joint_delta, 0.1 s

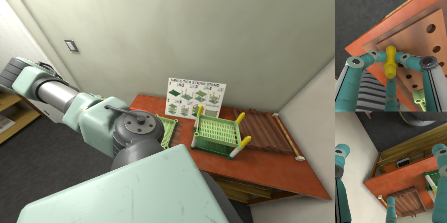R joints 92 35 -78 115 -127 126 126, 430 -139 321, 0 0 -100, 0 100 0, 142, tips 0 -82 147, 71 41 147, -71 41 147. L joints 73 135 -135 99 -92 38 -2, -108 623 68, 0 0 -100, 60 80 0, 16, tips 0 16 145, 14 -8 146, -14 -8 145. Torso joints 441. Base. Head 67 46. Camera 53 77 698, 27 65 -71, 92 -38 0

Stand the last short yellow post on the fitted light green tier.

L479509523513508509492485t500480488i474515481m526515481 B500500500 E499500
